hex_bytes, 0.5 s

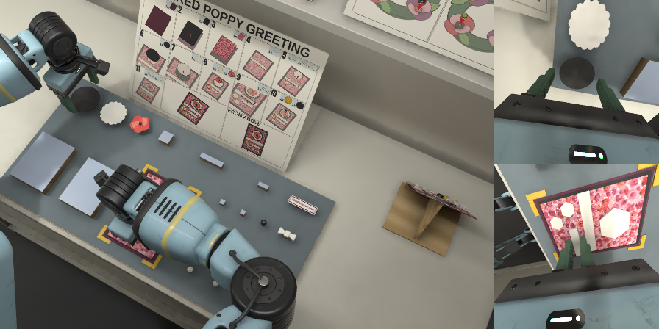R -210 1068 346, 1 100 0, 47 0 88, 14. L -379 1057 669, 0 100 0, -48 0 -88, 79. Base. Camera 1107, 0 91 42, 100 0 0

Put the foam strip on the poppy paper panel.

8027FD8A9800800800E66800800800800800800484800800800
